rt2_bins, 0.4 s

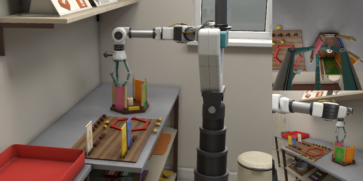R 593 -407 168, 1 0 -100, -46 -89 -1, 29, tips 0 -19 200, 19 11 199, -19 11 199. Base. Camera -194 1854 793, 28 -92 -27, -96 -29 -1

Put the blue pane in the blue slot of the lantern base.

0 102 160 171 128 128 110 173 128 121 128 132 130 128 123 130 128 128 128 128
